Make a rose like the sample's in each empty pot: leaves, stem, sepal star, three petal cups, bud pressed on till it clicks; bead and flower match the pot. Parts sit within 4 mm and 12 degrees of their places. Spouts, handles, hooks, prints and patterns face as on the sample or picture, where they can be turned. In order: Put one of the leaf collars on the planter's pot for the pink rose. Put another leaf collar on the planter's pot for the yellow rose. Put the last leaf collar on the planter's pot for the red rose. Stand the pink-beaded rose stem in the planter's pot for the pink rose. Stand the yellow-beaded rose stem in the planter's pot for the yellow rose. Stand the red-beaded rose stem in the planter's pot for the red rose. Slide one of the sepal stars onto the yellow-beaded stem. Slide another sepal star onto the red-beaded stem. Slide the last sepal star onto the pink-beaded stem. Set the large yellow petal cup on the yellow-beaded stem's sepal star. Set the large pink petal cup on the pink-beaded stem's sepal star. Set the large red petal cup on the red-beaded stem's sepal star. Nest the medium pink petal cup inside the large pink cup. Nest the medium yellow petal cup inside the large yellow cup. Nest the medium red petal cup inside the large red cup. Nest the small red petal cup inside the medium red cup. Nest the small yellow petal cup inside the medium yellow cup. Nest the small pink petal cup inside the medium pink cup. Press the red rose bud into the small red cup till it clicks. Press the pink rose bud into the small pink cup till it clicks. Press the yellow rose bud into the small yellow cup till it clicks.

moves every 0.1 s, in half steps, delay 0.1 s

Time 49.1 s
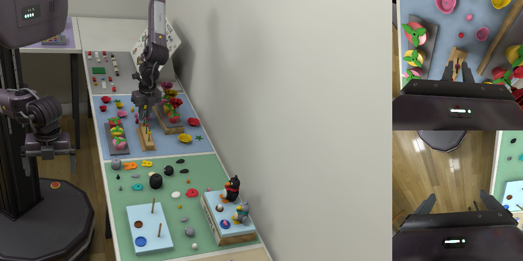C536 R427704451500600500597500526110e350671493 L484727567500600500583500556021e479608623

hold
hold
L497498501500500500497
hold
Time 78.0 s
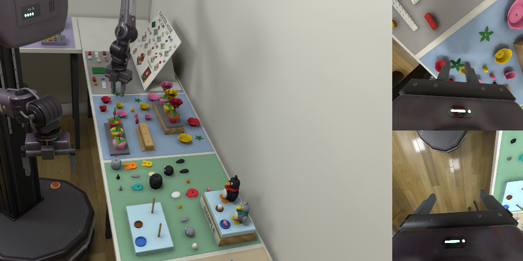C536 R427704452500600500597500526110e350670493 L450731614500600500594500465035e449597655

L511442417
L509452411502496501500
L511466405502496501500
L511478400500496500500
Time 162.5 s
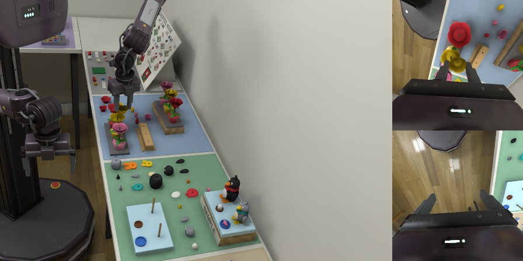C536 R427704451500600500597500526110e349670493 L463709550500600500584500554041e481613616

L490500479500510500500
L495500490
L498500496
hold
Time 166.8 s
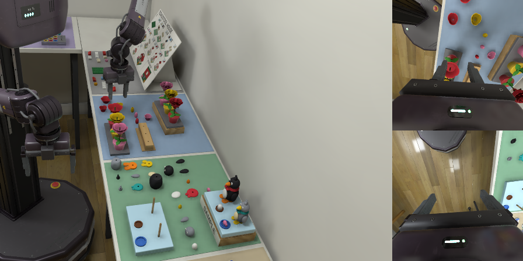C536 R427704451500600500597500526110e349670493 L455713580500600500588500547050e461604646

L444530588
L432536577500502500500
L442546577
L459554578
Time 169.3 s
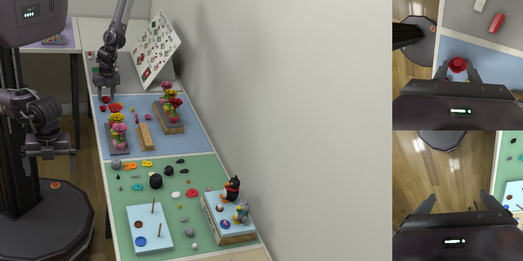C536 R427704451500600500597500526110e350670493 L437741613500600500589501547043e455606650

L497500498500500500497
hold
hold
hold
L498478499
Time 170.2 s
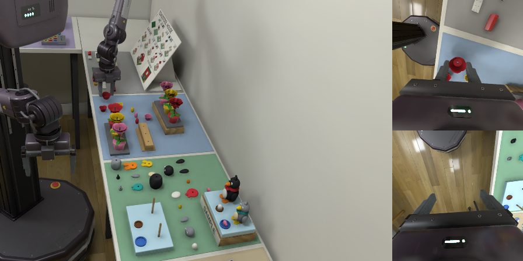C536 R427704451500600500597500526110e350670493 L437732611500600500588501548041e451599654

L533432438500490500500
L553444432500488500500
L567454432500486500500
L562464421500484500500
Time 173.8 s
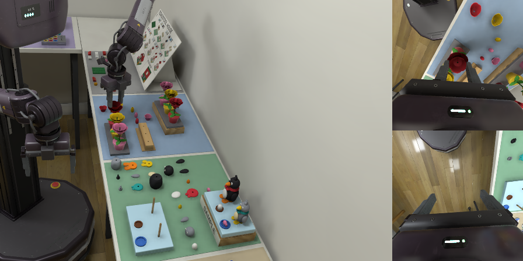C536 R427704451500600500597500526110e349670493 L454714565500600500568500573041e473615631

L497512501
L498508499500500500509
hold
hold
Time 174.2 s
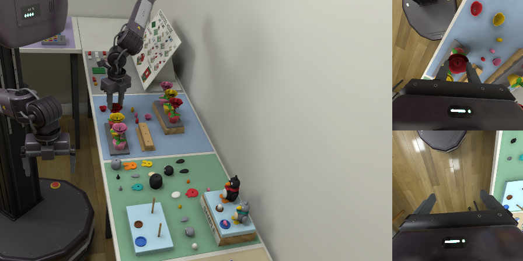C536 R427704451500600500597500526110e349670493 L455716565500600500568500573041e473616630

hold
hold
L497500501
hold
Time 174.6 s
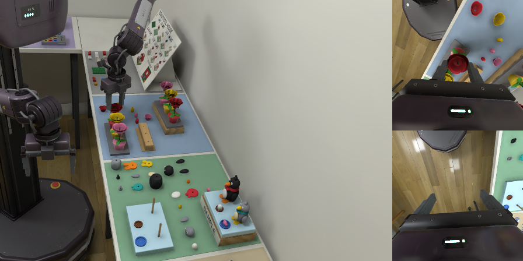C536 R427704451500600500597500526110e349670493 L454716564500600500568500573050e473616630

hold
hold
L495482504500500500489
L492470512500502500500
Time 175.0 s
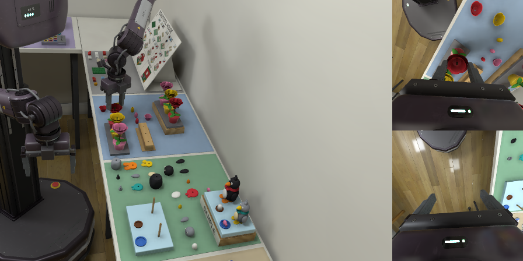C536 R427704451500600500597500526110e349670493 L454716565499600500568500573050e472616630

L488480533500508500500
L483500556500514500500
L466522576500518500500
L452538583498518499500
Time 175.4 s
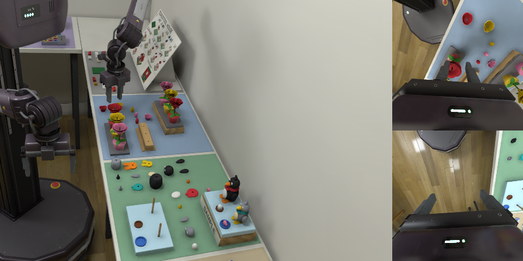C536 R427704451500600500597500526110e349670493 L452713573499600500574501568039e468612638

L447554580498516499500
L449564572500516500500
L459562557501512498500
L470554540501508498500
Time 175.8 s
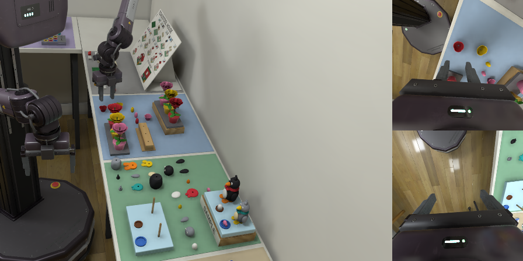C536 R427704452500600500597500526110e349670493 L441726591499600500581501558039e458607648

L480542520500506500500
L487528509
L493514503
hold
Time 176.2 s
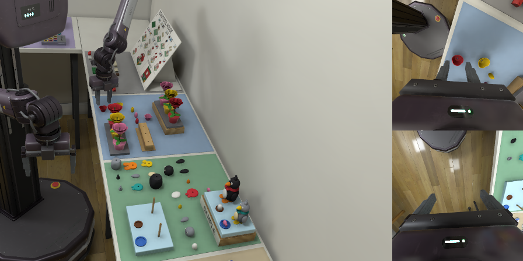C536 R427704451500600500597500526110e350670493 L437734595500600500583500555039e458610647

hold
hold
L497514501
L497528501
L496528500e514518485
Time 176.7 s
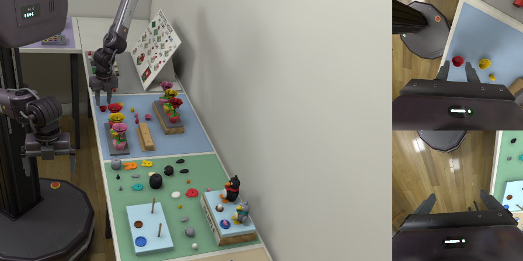C536 R427704451500600500597500526110e350670493 L437737595500600500583500556039e459613646

L497520501
L498510499
hold
hold
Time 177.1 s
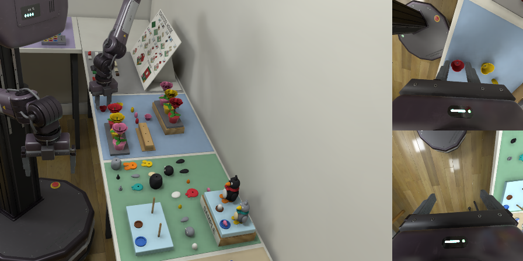C536 R427704451500600500597500526110e350670493 L437741595499600500583500556039e460615644

L498498499498500499497
L498498499500500500496
hold
L498498499500500500497
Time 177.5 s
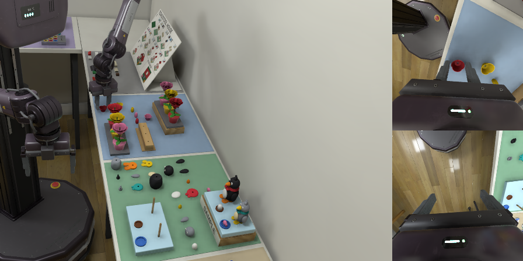C536 R427704451500600500597500526110e350670493 L437741595499600500583501556035e460614644

hold
L497500501500500500497
hold
hold
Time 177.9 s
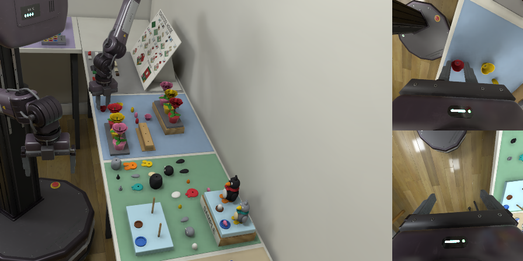C536 R427704451500600500597500526110e350670493 L437741595499600500583501556030e460614644

hold
hold
L498480499
L499458497
L509440489
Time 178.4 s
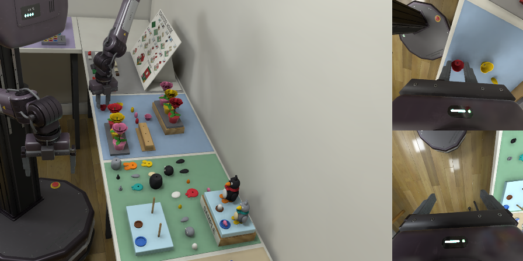C536 R427704451500600500597500526110e350670493 L437738595499600500583501556030e460613645

L521428478501502498500
L540422464500504500500
L553424451500506500500
L559430441500506500500
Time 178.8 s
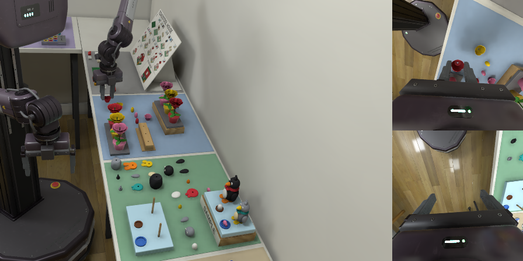C536 R427704451500600500597500526110e350670493 L444722589499600499584501554030e457605649

L560440432500506500500
L549452427503508499500
L531462425503508499500e560528439
L516474434500506500500e549520441
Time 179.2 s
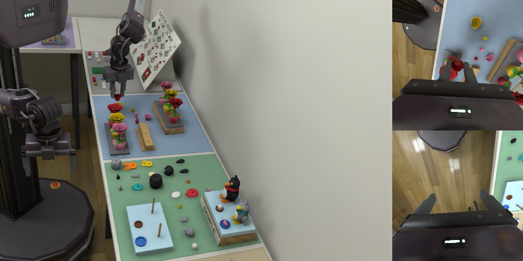C536 R427704451500600500597500526110e350670493 L455710574500600500587500549030e464608643

L505486448500506500500
L493494462500506500500
L488498474
L491502485501502498500
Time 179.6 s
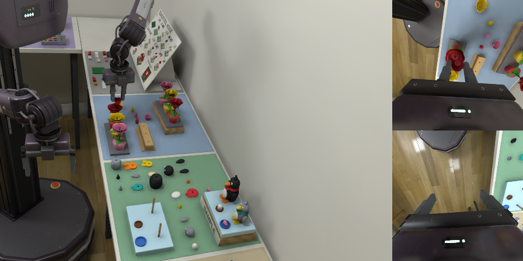C536 R427704451500600500597500526110e349670493 L456707563499600500589501545030e473613631

L494506491500502500500
L496504495
L498502499
L498500499
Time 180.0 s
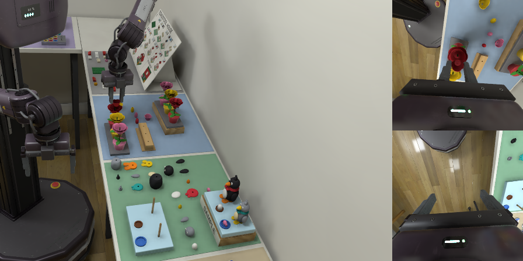C536 R427704451500600500597500526110e349670493 L456708562499600500590501545030e474614629

hold
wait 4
L494502506
L490504512
L490506512
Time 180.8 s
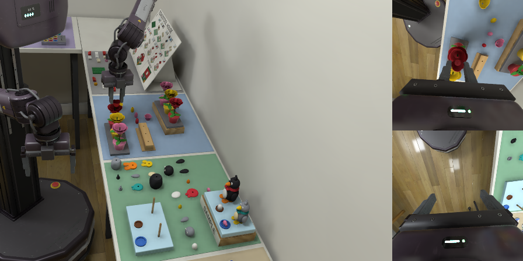C536 R427704451500600500597500526110e349670493 L456709562499600500590501545030e474614629

L492506509
L494508506
L496510502
L497510501
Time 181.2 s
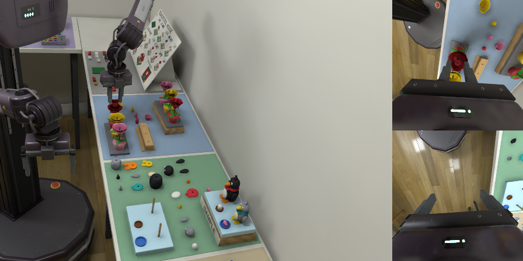C536 R427704451500600500597500526110e349670493 L454710564499600500590501545030e473614631

L498508499
L498508499
L498508499
hold
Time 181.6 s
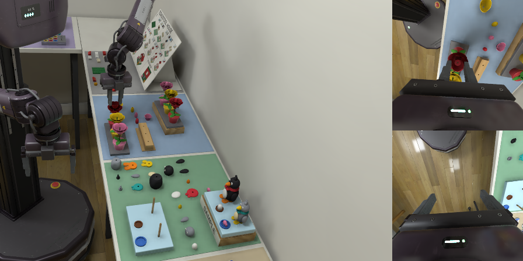C536 R427704451500600500597500526110e349670493 L454713564499600500590501545030e473615631

hold
hold
L499506502
L498512503501500498509
L498510503
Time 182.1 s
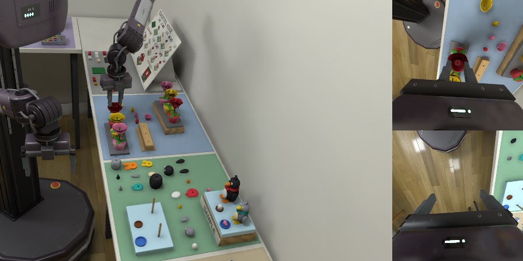C536 R427704451500600500597500526110e349670493 L454714564499600500590501545030e473615631

hold
hold
hold
hold
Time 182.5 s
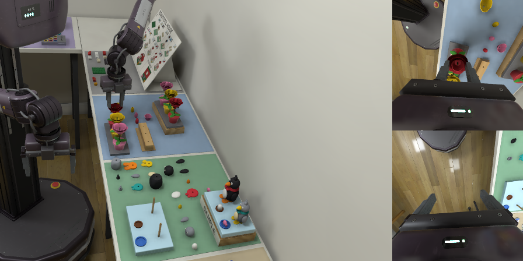C536 R427704451500600500597500526110e349670493 L454715565500600500590500545039e473616630

hold
hold
hold
hold
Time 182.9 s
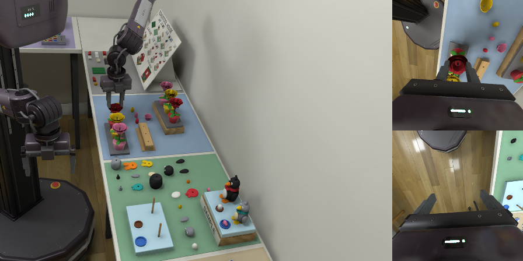C536 R427704451500600500597500526110e349670493 L454715565500600500590500545039e473616631

hold
hold
L498484503
L498472511
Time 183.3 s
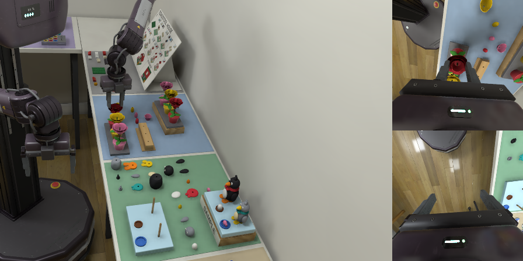C536 R427704451500600500597500526110e349670493 L454715565500600500590500545039e473616631

L498478532
L498492558
L495506578
L494520587
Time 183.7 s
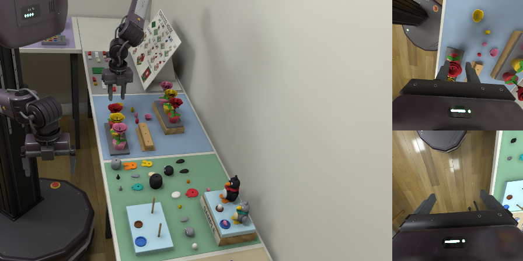C536 R427704451500600500597500526110e349670493 L454712576500600500590500545039e465608642

L494536591
L497550590
L496558581
L493562567
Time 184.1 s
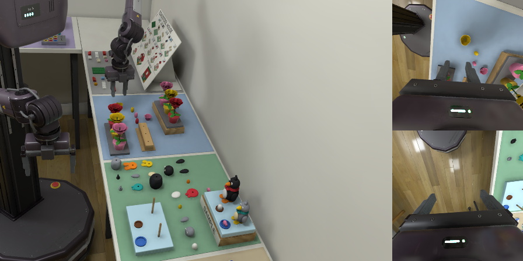C536 R427704452500600500597500526110e349670493 L454721594500600501589500545039e456602650

L495554549
L497544534
L497532519498500499500
L496522510
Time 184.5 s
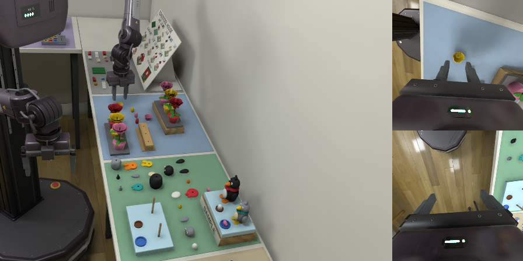C536 R427704451500600500597500526110e350670493 L453732604500600500590500544039e454602651

L497510505
L499504502
L498500499
hold
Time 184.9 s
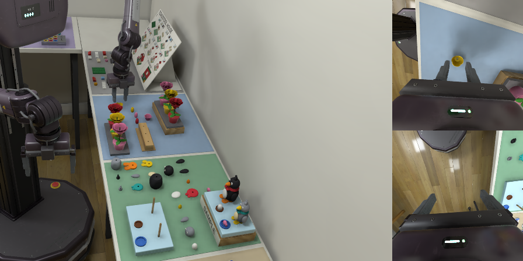C536 R427704451500600500597500526110e350670493 L453735605500600500590500545039e455603651

hold
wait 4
L497514501
L496528500
L497526498
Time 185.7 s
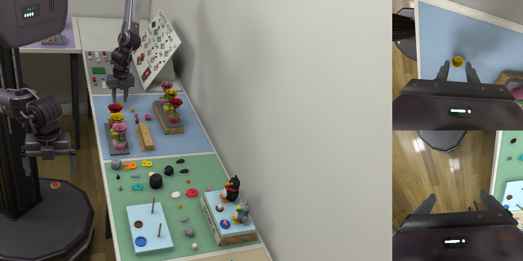C536 R427704451500600500597500526110e350670493 L453737605500600500590500544039e456604650

L498518499
L499510502
hold
L498498499500500500500
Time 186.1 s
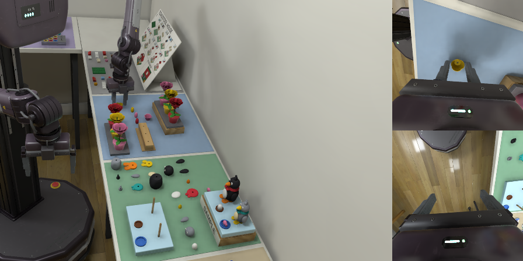C536 R427704451500600500597500526110e350670493 L453741605500600500590500544039e457608648

L498498499500500500497
hold
hold
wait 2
L496498500500500500497
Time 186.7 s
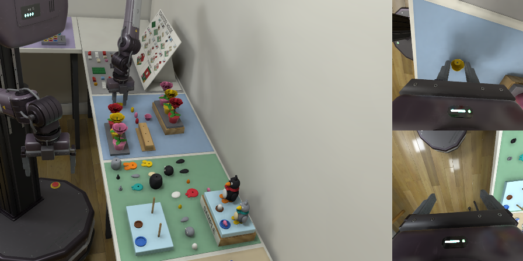C536 R427704451500600500597500526110e350670493 L453741605500600500590500544036e457608648

hold
L498500499500500500497
hold
hold
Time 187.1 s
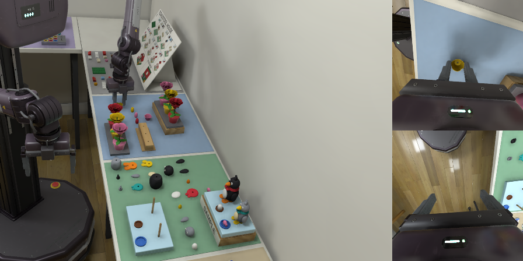C536 R427704451500600500597500526110e350670493 L453741605500600500590501544031e457608648

L498498499500500500497
hold
L497498501500500500496
L497500501500500500509
hold
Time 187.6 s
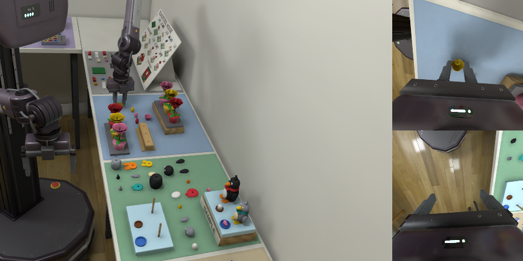C536 R427704451500600500597500526110e350670493 L453741605499600500590501544029e457608648

L498498499501500498509
hold
L496498500500500500500
hold
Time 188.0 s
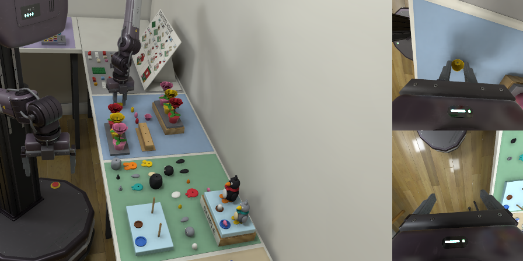C536 R427704451500600500597500526110e350670493 L453741605500600500590500544030e457608648

hold
L498500499
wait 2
L499476497
L499452494500498500500
L499434483500494500500
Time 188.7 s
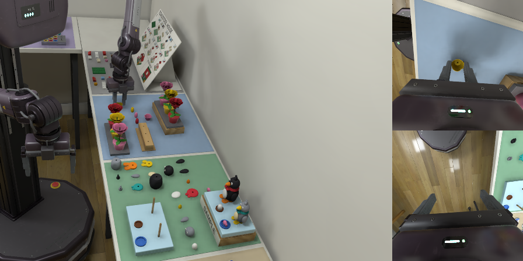C536 R427704451500600500597500526110e350670493 L453739605500600500590500544029e457606649

L502424468500488500500
L506418454500482500500
L511420443500476500500
L512428429500470500500
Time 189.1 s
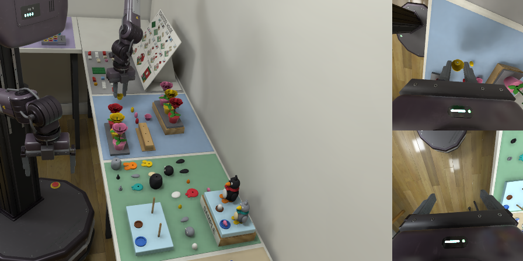C536 R427704451500600500597500526110e350670493 L454721597500600499584501554029e453599653

L513440416502468501500
L515456405502466501500e566546445
L516470401500464500500e575546427
L513480402501462498500
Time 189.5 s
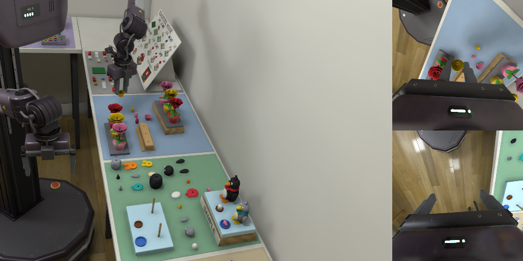C536 R427704451500600500597500526110e350670493 L457710581499600499571501571029e461604646

L508488406500462500500
L507496412500466500500
L505502422500468500500
L504502438500472500500
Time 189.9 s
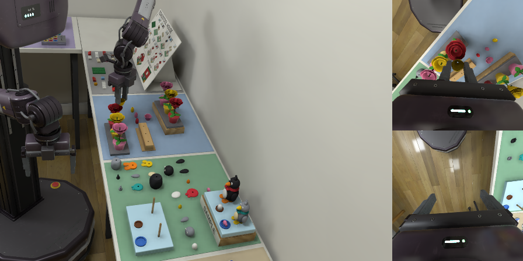C536 R427704451500600500597500526110e349670493 L461707560500600500549500587029e475613628

L503502454500478500500
L502502468500486500500
L501504479500492500500
L500502488
